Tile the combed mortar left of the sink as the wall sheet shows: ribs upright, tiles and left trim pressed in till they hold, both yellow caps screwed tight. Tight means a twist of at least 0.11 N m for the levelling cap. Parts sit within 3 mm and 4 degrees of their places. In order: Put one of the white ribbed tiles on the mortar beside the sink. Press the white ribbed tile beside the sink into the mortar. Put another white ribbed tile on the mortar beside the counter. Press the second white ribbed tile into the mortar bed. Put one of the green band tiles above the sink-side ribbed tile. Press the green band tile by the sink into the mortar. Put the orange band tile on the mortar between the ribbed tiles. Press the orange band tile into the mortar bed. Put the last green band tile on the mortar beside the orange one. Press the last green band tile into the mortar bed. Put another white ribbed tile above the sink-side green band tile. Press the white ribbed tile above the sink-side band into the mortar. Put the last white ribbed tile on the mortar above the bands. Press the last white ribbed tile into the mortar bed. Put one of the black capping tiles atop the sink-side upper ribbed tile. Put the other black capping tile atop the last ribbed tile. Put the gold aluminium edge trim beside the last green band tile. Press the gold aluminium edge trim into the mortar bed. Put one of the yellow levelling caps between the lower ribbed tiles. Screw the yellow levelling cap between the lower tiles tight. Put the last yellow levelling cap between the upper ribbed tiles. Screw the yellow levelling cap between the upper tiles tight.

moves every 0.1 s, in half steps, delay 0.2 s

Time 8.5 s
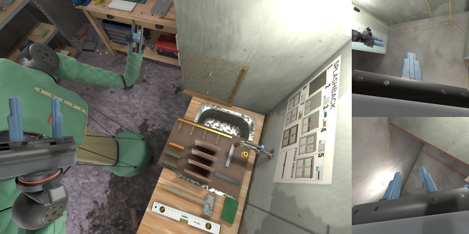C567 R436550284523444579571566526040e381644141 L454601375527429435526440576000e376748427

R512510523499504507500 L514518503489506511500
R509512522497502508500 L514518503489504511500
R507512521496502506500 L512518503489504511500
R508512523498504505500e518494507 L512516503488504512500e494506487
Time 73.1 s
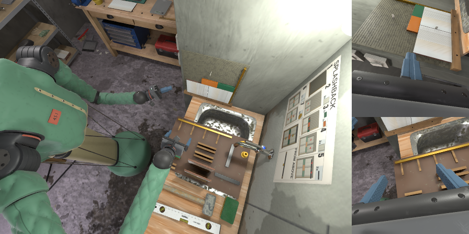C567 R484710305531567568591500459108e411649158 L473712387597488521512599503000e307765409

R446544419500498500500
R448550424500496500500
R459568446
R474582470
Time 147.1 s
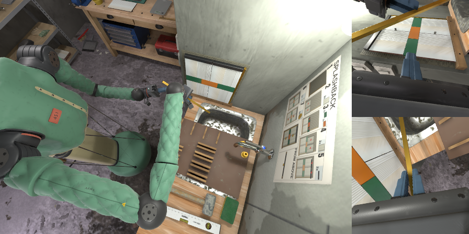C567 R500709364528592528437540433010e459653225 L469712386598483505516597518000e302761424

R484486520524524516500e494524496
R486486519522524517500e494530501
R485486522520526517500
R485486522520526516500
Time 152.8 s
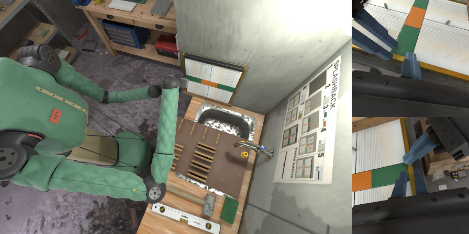C567 R492702396527571565408500538017e453686240 L495712399596482521517598504000e325765408

R490478481
hold
hold
hold
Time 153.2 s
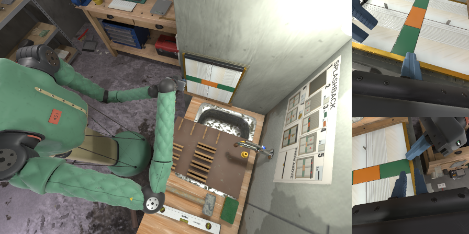C567 R489695388527570566408500538017e452683232 L495712399596482520517598504000e326765409

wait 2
R497498503
R495498504
hold
R497498503
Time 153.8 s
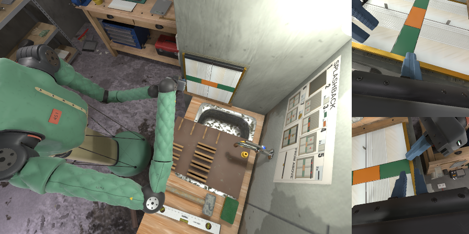C567 R490695388527571566408500538017e452683232 L495712399596482520517598504000e325765409

hold
R499498503500500500532
R512500488491494499500 L485498500
R533502466477488497500 L460498482501500502500e477502492
R545500453469484494500 L434496478502504504500e454496530
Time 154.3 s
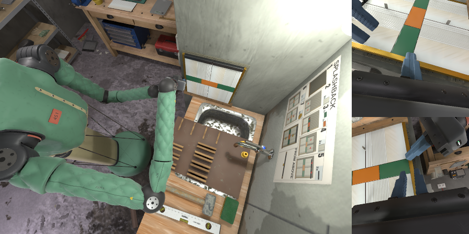C567 R490696388526571565407500537017e452683232 L495712399596482520517598504000e325765409

R546498450467484494500 L417494488503510507500
R546500450467484494500 L409494502503514512500
R549502451467484494500 L410496513504516514500e440458630
R550506450467484494500 L415496519506516513500e443448637
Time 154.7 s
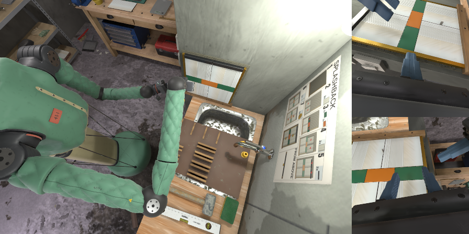C567 R500697379523583551404511525049e456672231 L481712396598487515513599505000e314764416

R552508448467484494500 L417496520506516513500e446438632
R553510445465484495500 L426498516505514511500e454440611
R553510445466484493500 L441496510504510509540
R553512445466484493500 L463496505502506506540
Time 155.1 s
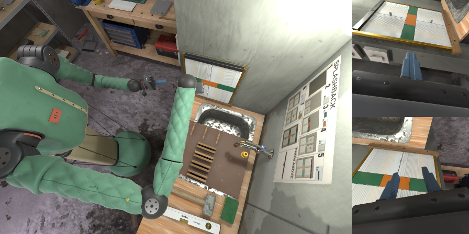C567 R512699367521592531402520509049e459661231 L462711400600496503503600507000e299753444

R550514444467486494500e513466525 L487496499501504502540
R551516446467486494500e513464525 L498498496500502500540
R553518445466484493500 L498498496500500500531
R553520445466484493500
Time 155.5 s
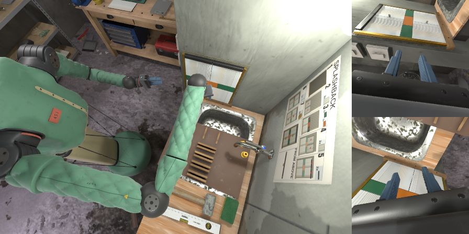C567 R524702356523597510403524491049e462653233 L456711401600500499500600508049e292745456

R551520446467484494500
R551524446467484494500 L497496499
R552526448468484492500
R553528447466484493500
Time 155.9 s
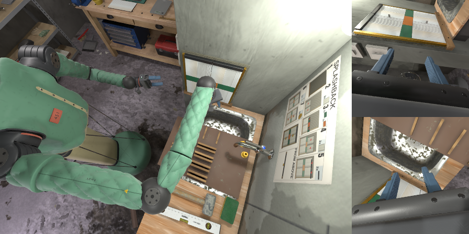C567 R536708345527596489407524473049e463647237 L456711401600500499500600508070e292746456

R553530445467484494500
R552530448467484494500e508492540
R553530447466484493500
R554528449468484492500
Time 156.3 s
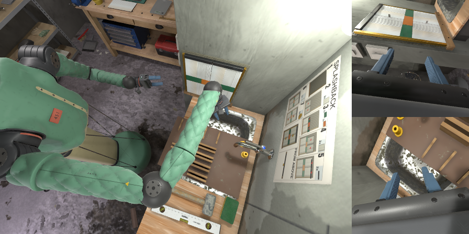C567 R548715333534589470412519456049e465644242 L456711402600500499500600508070e292746456

R552530449469484494500
R553534447467484494500
R556542443466482493500
R557554445471484493500
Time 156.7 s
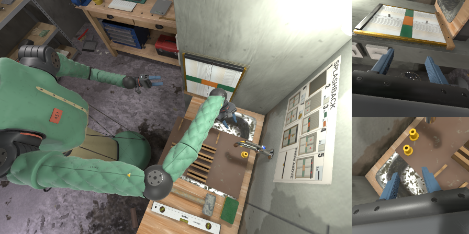C567 R561722322543578454419510442049e466643248 L456711402600500499500600508070e292746456

R552566448478488494500e498542546
R537568460485492496500
R524560470
R510538483
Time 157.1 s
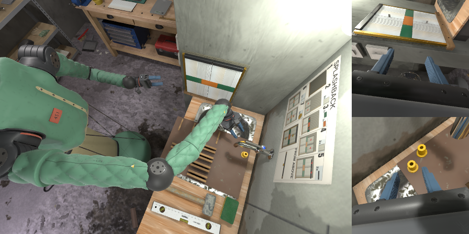C567 R573736311551566444426500433049e466649255 L456711402600500499500600508070e292746456

hold
hold
R497498499
hold
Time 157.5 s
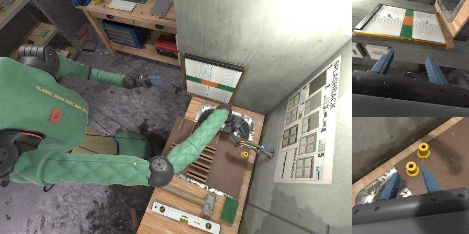C567 R576742308552564443426500433049e465654257 L456711401600500499500600508070e292745456

R500504496
R510518483
R517532473
R518536471
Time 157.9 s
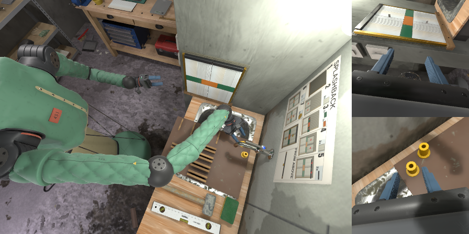C567 R577743308552564444426500433049e465655257 L456711402600500499500600508070e292745456

R516530476
R513524479
R508518483500498500500
R502506490
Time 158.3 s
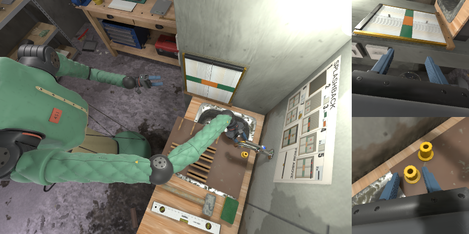C567 R581752302551564443426500433049e464660260 L456711401600500499500600508070e292745456

hold
R497496499500500500460
R499498498500500500460
R499498498500500500460
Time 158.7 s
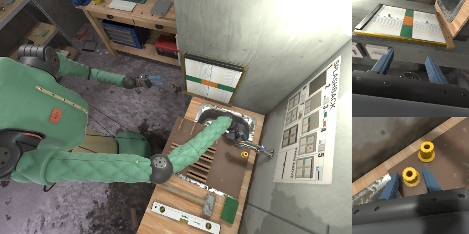C567 R582753301552564444427500432049e464662260 L456711402600500499500600508070e292745456

R497498497500500500460
R497496497500500500490
R497496497500500500490
R497496499500500500490
hold
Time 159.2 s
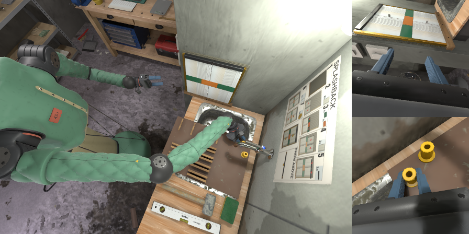C567 R583754301552564444427499432025e464663261 L456711402600500499500600508070e292745456

hold
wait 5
R498496494
R497496493
hold
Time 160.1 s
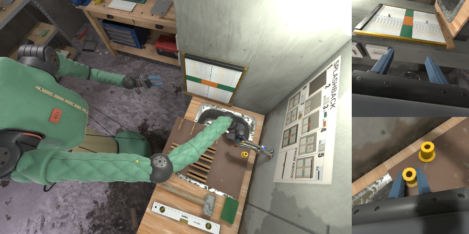C567 R583754301552564443427499432025e464663261 L456711402600500499500600508070e292745456

hold
R496490500
R486462513e505484511
R474432526501500497500e507460497
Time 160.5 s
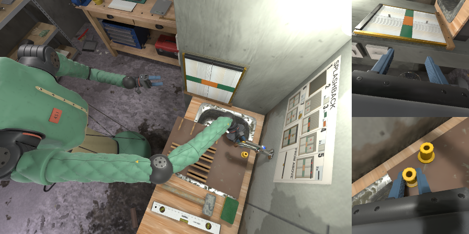C567 R582753300552564443427499432025e464662260 L456711401600500499500600508070e292745456

R458420544505500496500
R447430553510498493500
R444454557519496488500
R449478548524492481500
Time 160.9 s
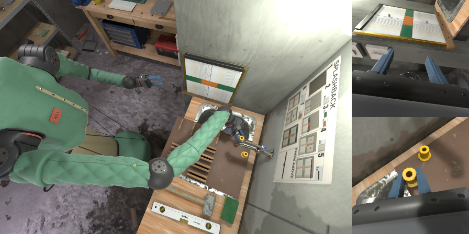C567 R576740308554564446427503431025e465653255 L456711402600500499500600508070e292745456

R455492543527490477500
R460496539530490478500
R458498540530490478500
R458498540529490477500e492516471
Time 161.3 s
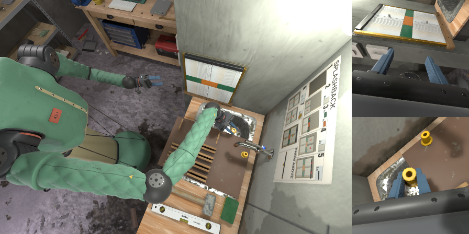C567 R565736319566564461434526430025e464650245 L456711401600500499500600508070e292745456

R456496540529490477500
R458494540529490477500
R460494539529490477500
R459494537529490477500
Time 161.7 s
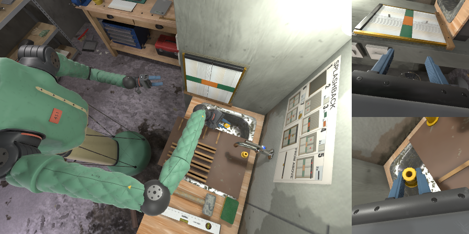C567 R556736328579559480445552434025e462652235 L456711402600500499500600508070e292746456

R457496538529490477500
R457494538529490477500
R457494538529488477500
R457492538529488477500e485544491
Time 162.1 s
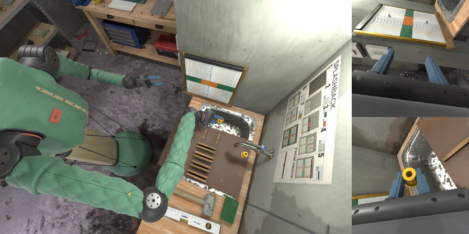C567 R548735337588547498460573445025e459659229 L456711401600500499500600508070e292746456

R456492539530490474500e486546497
R456492539528490475500
R456492540529490477500
R462490543529490477500
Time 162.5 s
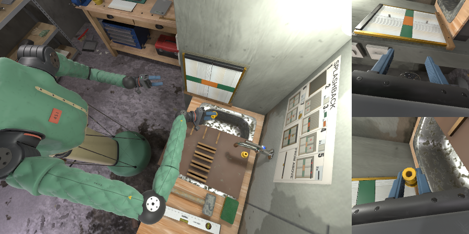C567 R538734346595529514478589461025e456668226 L456711401600500499500600508070e292745456

R460494550529490477500e487556525
R465492556529490477500e491554539
R474490576527490477500e495554561
R487492586524492479500e502546580
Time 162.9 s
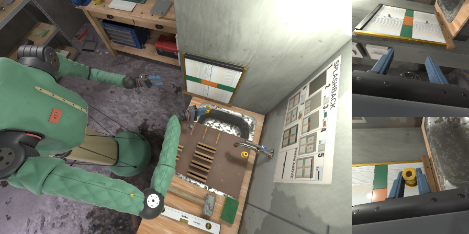C567 R530732356596508525497598481025e452679227 L456711401600500499500600508070e292745456

R500494582516496487500e507532582
R512496564507498495500e508518569
R508496534e505508541
R501494508
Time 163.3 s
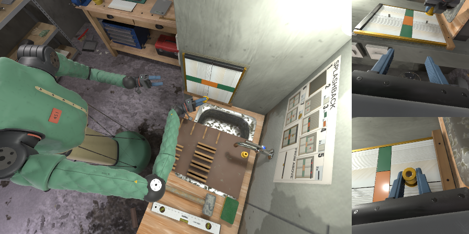C567 R528732374595492530509599496025e452688241 L456712402600500499500600508070e292745456

R498496494
hold
hold
R502498506
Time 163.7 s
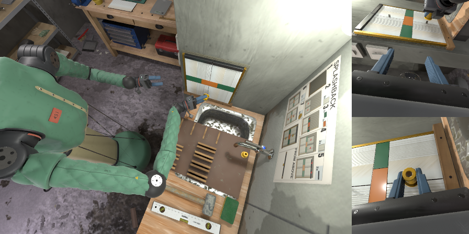C567 R529731377595492530509599496025e453689245 L456711401600500499500600508070e292745456

R504498509
R503496512501498497500
R502496510
R503496507
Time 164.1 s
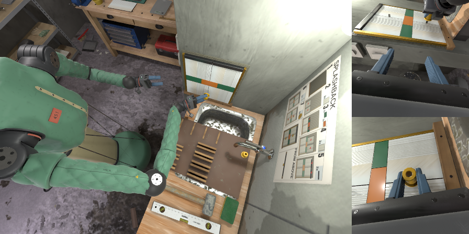C567 R530732379595492530509599496025e453689247 L456711402600500499500600508070e292745456

R503496507
hold
R500496500
hold
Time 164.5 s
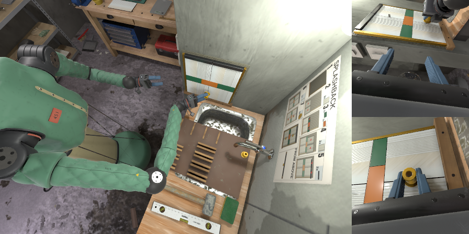C567 R531732381595491531510599496025e453690249 L456711401600500499500600508070e292745456

hold
R499498498506500515500
R499498498513500529500e503490492
R499500498515498535500
R499498498515498535500
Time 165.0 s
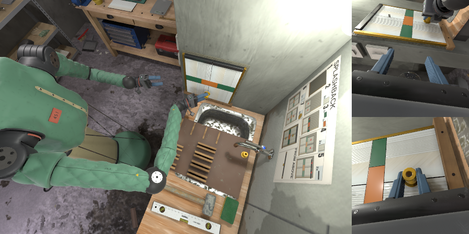C567 R531732381595495531506600498025e453690249 L456711401600500499500600508070e292745456

R497498499515500535500
R497498499515500535500
R497498499514498533500e505486491
R497498499514500533500
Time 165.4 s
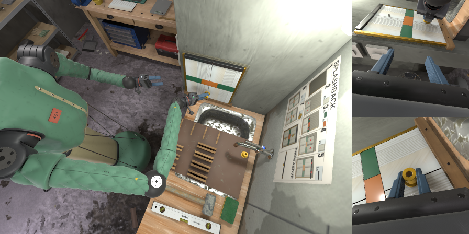C567 R531732381593518531478597509025e453688245 L456711401600500499500600508070e292745456

R497498499515500535500
R497498499515500530500
R497496499510500518500
R497496499503500507515
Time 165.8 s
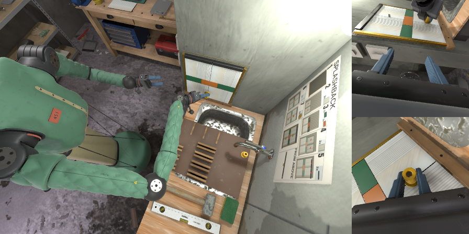C567 R531733381585539535453586519025e454685242 L456711401600500499500600508070e292745456

hold
R498496496
Re502496506
hold
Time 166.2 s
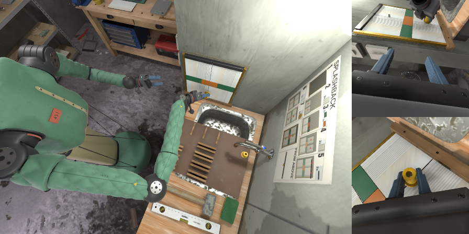C567 R531733381581545536445581523026e454684241 L456711402600500499500600508070e292745456

hold
R496498495500498496500
R498496496496492486500
R499494498493486475500
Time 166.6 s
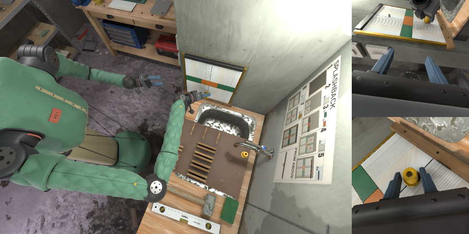C567 R531733381582545536445581523040e455683241 L456711402600500499500600508070e292745456

R499492498493482468500
R499494498492480466500e494508492
R500494500490482467500
R497496499490482467500
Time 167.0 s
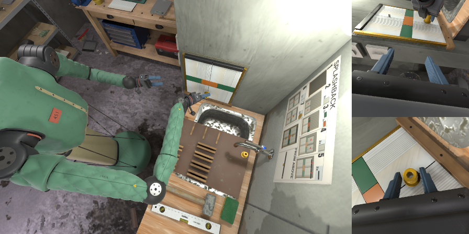C567 R531733381584533543458589515040e453685238 L456711401600500499500600508070e292745456

R497496499493482468500
R498494496493482468500
R497496497493480468500
R496494500492478471500
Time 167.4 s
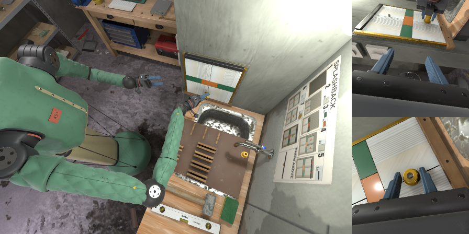C567 R531732381584516553479598504040e451687236 L456711402600500499500600508070e292745456

R496496500493476473500e495508493
R497496499493472475500
R496496500491470480500
R496494500490468482500e499496492
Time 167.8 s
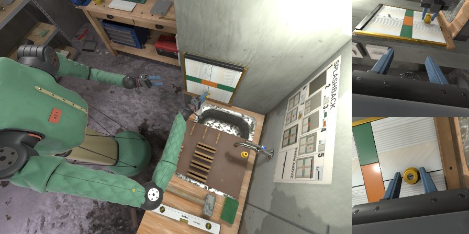C567 R531732381576501565502600496040e449690233 L456711401600500499500600508070e292745456

R494494501491466484500
R495498498491466489500e517464504
R495498498490466491500
R495494498491468493500
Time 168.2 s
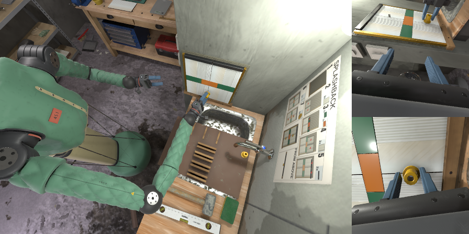C567 R530731382558496582518598492040e449689229 L456711401600500499500600508070e292745456

R495496498492478497500
hold
hold
hold
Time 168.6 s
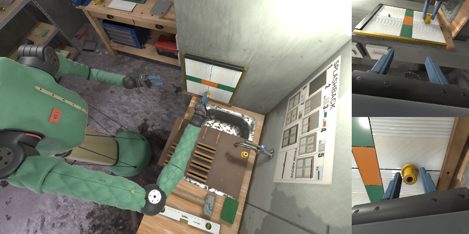C567 R530732382539500592524597490040e455675231 L456711402600500499500600508070e292745456

hold
hold
R496498502496500485497
R496498502488500466500
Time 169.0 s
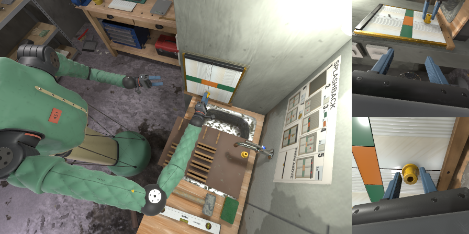C567 R530732382538500592524597490040e456674231 L456711401600500499500600508070e292745456

R496498502474500439500
R497496499464500415500
R495498498460500406500
R497496497461500404500
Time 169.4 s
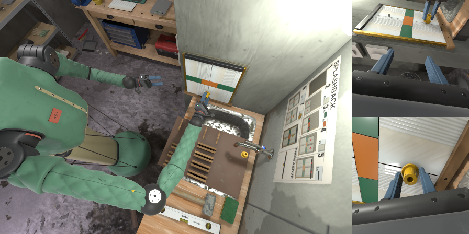C567 R530732382538500592549585480037e455676231 L456711402600500499500600508070e292745456

R497496497460500402500
R498496496459500400500
R497498497458500401500
R497498499459502404500
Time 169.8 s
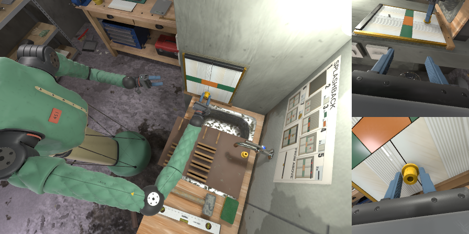C567 R530732382538500593590523463037e451684229 L456711401600500499500600508070e292745456

R497496499460500402500
R497496497461500404500
R498496496460500402500
R497498497463500407500e483536512
